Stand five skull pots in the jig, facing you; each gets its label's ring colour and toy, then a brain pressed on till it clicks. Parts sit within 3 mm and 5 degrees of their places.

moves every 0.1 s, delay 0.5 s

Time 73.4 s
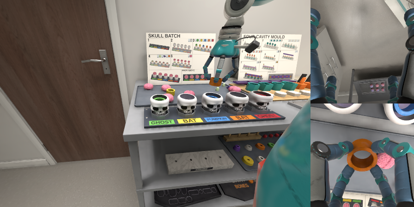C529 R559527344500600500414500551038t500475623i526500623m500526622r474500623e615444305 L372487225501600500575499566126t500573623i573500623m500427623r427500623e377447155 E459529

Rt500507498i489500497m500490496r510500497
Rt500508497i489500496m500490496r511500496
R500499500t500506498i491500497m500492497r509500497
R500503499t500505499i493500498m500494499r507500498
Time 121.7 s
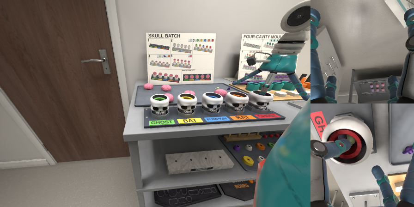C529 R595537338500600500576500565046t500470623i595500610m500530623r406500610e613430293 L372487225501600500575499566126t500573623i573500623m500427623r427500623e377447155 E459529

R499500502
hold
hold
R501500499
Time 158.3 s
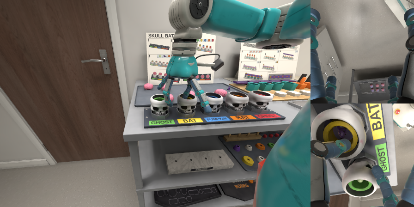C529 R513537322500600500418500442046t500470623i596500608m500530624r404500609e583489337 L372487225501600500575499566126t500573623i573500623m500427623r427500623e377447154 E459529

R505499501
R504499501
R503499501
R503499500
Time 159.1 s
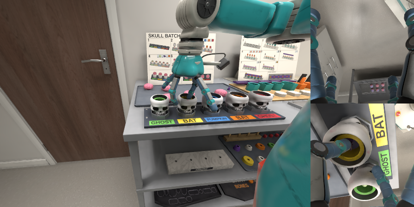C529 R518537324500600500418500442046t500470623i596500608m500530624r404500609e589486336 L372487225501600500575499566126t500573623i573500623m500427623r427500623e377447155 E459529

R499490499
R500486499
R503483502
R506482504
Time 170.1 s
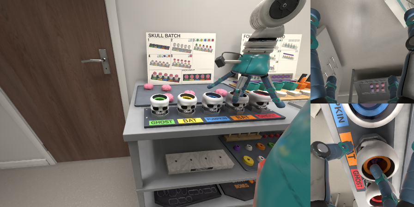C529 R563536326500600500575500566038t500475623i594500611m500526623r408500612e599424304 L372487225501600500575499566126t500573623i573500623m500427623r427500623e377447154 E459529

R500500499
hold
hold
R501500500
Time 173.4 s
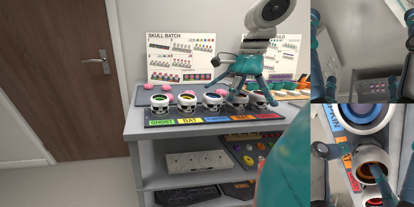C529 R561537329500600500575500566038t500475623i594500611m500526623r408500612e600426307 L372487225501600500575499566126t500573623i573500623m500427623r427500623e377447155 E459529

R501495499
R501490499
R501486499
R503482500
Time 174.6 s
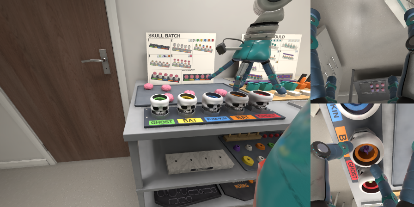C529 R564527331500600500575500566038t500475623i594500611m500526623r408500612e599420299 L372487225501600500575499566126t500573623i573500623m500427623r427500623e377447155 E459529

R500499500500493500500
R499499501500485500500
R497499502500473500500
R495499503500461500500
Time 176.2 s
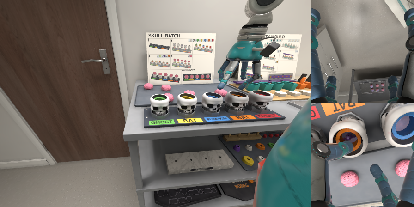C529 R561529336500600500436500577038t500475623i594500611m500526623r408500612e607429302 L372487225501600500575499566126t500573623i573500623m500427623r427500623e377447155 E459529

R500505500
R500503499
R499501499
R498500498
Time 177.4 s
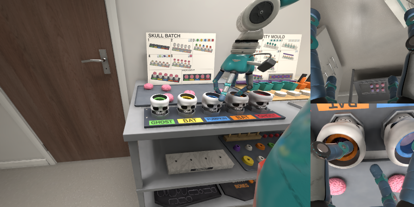C529 R560537335500600500427500568038t500475623i594500611m500526623r408500612e608436308 L372487225501600500575499566126t500573623i573500623m500427623r427500623e377447155 E459529

R506497502
R506498502
R507499501
R507499501
R505499501
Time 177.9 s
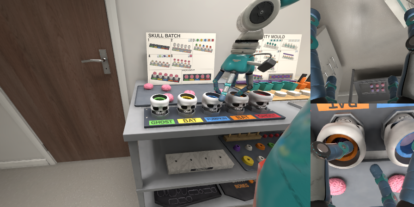C529 R560537335500600500426500568038t500475623i594500611m500526623r408500612e608436308 L372487225501600500575499566126t500573623i573500623m500427623r427500623e377447155 E459529

R504499501
R504499501
hold
hold
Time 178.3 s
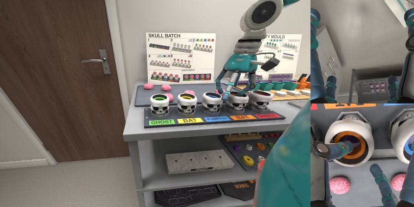C529 R563536336500600500426500568038t500475623i594500611m500526623r408500612e608434307 L372487225501600500575499566126t500573623i573500623m500427623r427500623e377447155 E459529

hold
R500498499
R500496499
R499490499
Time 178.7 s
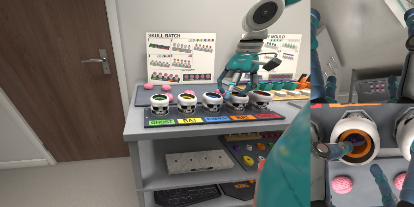C529 R565536337500600500426500568038t500475623i594500611m500526623r408500612e608433306 L372487225501600500575499566126t500573623i573500623m500427623r427500623e377447155 E459529

R499486499
R502483498
R504482496
R505486492
R505490490
R504494491
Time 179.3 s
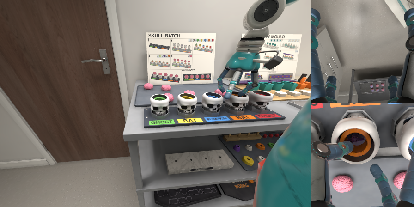C529 R564534337500600500426500568038t500475623i594500611m500526623r408500612e607432305 L372487225501600500575499566126t500573623i573500623m500427623r427500623e377447154 E459529

R503496493
hold
R501499499
hold
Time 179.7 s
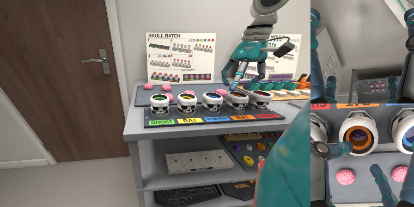C529 R566528335500600500427500568038t500475623i594500611m500526623r408500612e607427299 L372487225501600500575499566126t500573623i573500623m500427623r427500623e377447155 E459529

hold
Rt500499500i502500498r497500497
Rt500493503i499500501m500507502r499500500
Rt500479505i492500506m500522504r507500505
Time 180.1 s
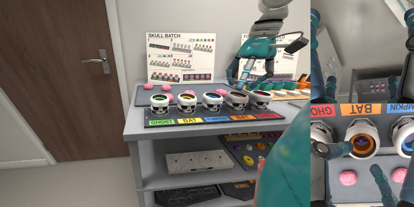C529 R567526332500600500427500568038t500475623i594500611m500526623r408500612e607425296 L372487225501600500575499566126t500573623i573500623m500427623r427500623e377447155 E459529

Rt500465503i484500510m500537502r514500509
Rt500461498i481500511m500540498r518500510
Rt500472495i486500507
Rm500515496
Rt500494498
Rt500498499
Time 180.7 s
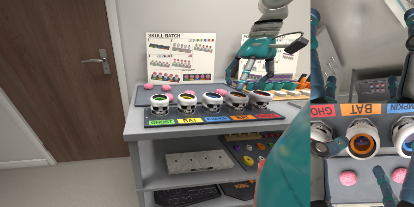C529 R567526332500600500427500568063t500461627i590500614m500538627r411500615e607425296 L372487225501600500575499566126t500573623i573500623m500427623r427500623e377447155 E459529

Rt500505500i495500500m500497499r505500500
R499499500t500513500i488500500m500488500r512500500
R496499501t500512500i488500500m500488500r512500500
R492499502500499500500t500510500i489500500m500489500r511500500
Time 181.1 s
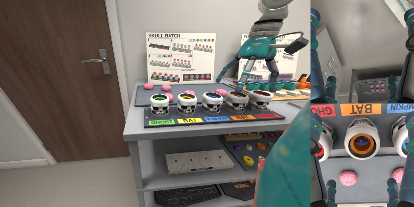C529 R567526332500600500427500568126t500428623i573500623m500571624r426500623e607425296 L372487225501600500575499566126t500573623i573500623m500427623r427500623e377447155 E459529

R489499503t500507500i489500500m500489500r511500500
R484498504500499500500t500505500i489500500m500489500r511500500
R481498505500498500500t500505500i489500500m500489500r511500500
R477499506500498500500t500505500i489500500m500489500r511500500
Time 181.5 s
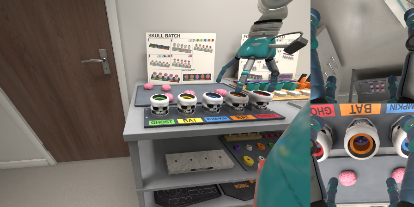C529 R566527332500600500426500568116t500435624i565500624m500565623r435500624e607425296 L372487225501600500575499566126t500573623i573500623m500427623r427500623e377447155 E459529

R473499507500498500500t500507500i489500500m500488500r511500500
R471499507501497500500t500508500i488500500m500488500r511500500
R470499508501497500500t500509500i488500500m500488500r512500500
R470499508500498500500t500509500i488500500m500488500r512500500
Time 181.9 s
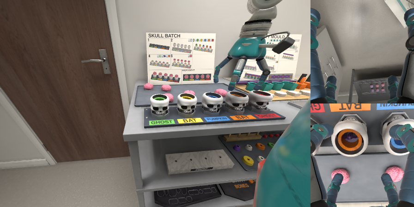C529 R560526334500600500425500567094t500444623i552500623m500552623r448500624e607428300 L372487225501600500575499566126t500573623i573500623m500427623r427500623e377447155 E459529

R470498508500498501500t500510500i487500500m500487500r513500500
R470498507500497501500t500512500i487500500m500487500r513500500
R470499507500497500500t500512500i494500500m500494500r506500500
R470499508501497500500t500513499i494500499m500494499r506500499
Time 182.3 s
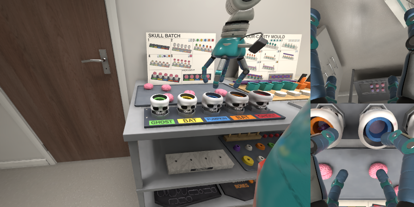C529 R548526337500600500423500563073t500453623i539500623m500539623r460500624e607438310 L372487225501600500575499566126t500573623i573500623m500427623r427500623e377447155 E459529

R470499508501497500500t500508499i497500499m500497499r503500499
R471500507500497500500t500500499i495500499m500496499r505500499
R471502507500498500500t500503500i498500500m500499500r502500500
R470505507500498500500t500504500
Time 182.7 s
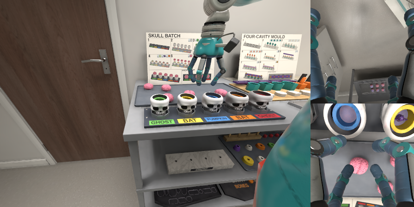C529 R533526341500600499420500560043t500467624i524500624m500524624r475500624e603462326 L372487225501600500575499566126t500573623i573500623m500427623r427500623e377447155 E459529

R470508507500497500500t500504500
R471512507501497500500t500500501i499500500m500499500r501500500
R472515507501498500500t500499500m500498499r502500499
R475517506500498500500t500502500i501500500m500500501r499500500
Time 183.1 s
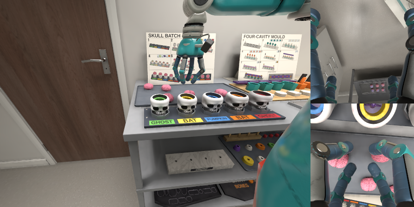C529 R520527344500600500418500557034t500473623i520500623m500520623r479500623e592475335 L372487225501600500575499566126t500573623i573500623m500427623r427500623e377447154 E459529

R478517505500498501500t500502500i499500500m500499500r501500500
R482514504500498501500t500501500r501500500
R487510503t500501500i501500500m500501500r499500500
R492506502i501500500m500501500r499500500
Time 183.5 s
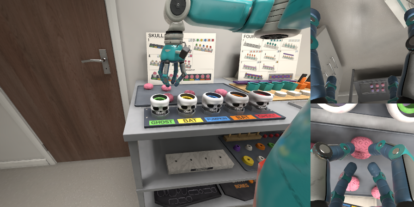C529 R509532347501600500416500554031t500477623i520500623m500520623r480500623e582482339 L372487225501600500575499566126t500573623i573500623m500427623r427500623e377447154 E459529

R495503501
R498501499
hold
hold
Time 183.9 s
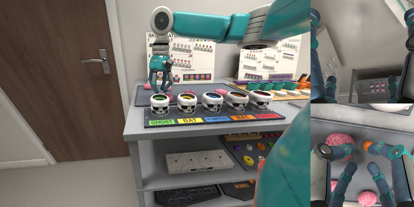C529 R500539350500600499414501552028t500478623i520500623m500520623r480500623e572489341 L372487225501600500575499566126t500573623i573500623m500427623r427500623e377447154 E459529

hold
R500503500500499500500t500501499i498500499m500498499r502500499
R500508500
R500514500500498500500t500501500
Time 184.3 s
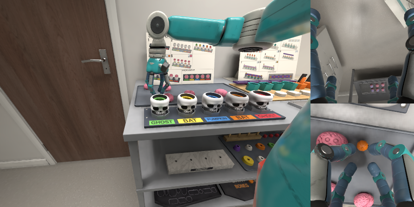C529 R497541350500600500414500551028t500479623i521500623m500521623r479500623e569491341 L372487225501600500575499566126t500573623i573500623m500427623r427500623e377447154 E459529

R500518500501498500500i499500500
R501516499501498500500
R500510499t500502501i499500501m500498501r501500501
R500504499t500504500i497500501m500497501r503500501
Rt500505500i496500501m500497501
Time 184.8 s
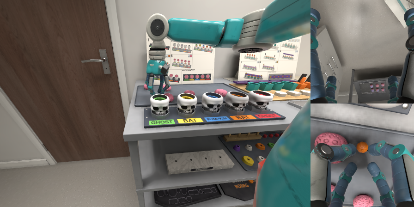C529 R497543350500600500414500550026t500480622i519500622m500519622r481500622e569493341 L372487225501600500575499566126t500573623i573500623m500427623r427500623e377447154 E459529

Rt500505500i495500500m500495500r504500500
Rt500505500i494500500m500494500r505500500
Rt500501500i494500500m500499500r505500500
Rt500502499i497500498m500497498r502500499
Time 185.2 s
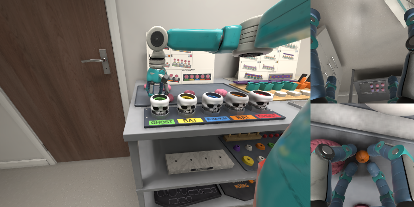C529 R497550350500600500412500548025t500480623i519500623m500519622r481500622e569495340 L372487225501600500575499566126t500573623i573500623m500427623r427500623e377447154 E459529

hold
R501498500
R501491500
R502480499500498500500
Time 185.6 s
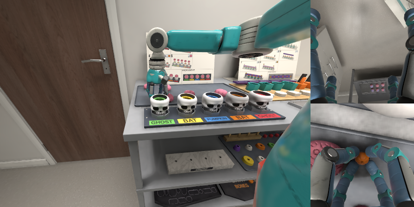C529 R497550350500600500412500548017t500486624i515500624m500515624r485500624e569495340 L372487225501600500575499566126t500573623i573500623m500427623r427500623e377447155 E459529

R510465495500490500500i498500499m500497499
R519456491500481500500
R531461486500470500500
R541474482500461500500
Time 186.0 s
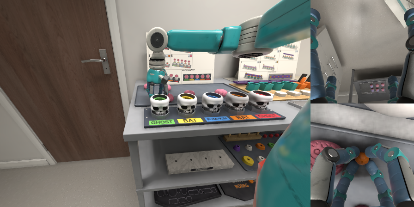C529 R497549350500600500412500548017t500486623i515500623m500515623r484500623e569495340 L372487225501600500575499566126t500573623i573500623m500427623r427500623e377447154 E459529

R547487480500455500500
R548495479499453500500
R547499479499453499500
R546499480500454499500
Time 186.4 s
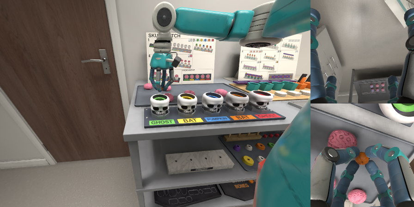C529 R503535348500600501404500529017t500486623i515500623m500515623r484500623e573488341 L372487225501600500575499566126t500573623i573500623m500427623r427500623e377447154 E459529

R544499481500456500500
R540499482500459500500
R530499486500470500500
R519499492500481500500
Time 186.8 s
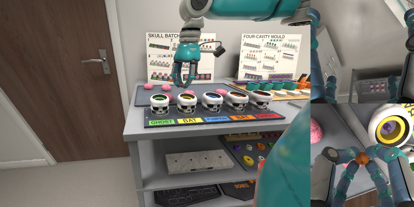C529 R523530339499600500407500463017t500486623i515500623m500515623r484500623e593475334 L372487225501600500575499566126t500573623i573500623m500427623r427500623e377447155 E459529

R509499497500491500500
hold
hold
hold
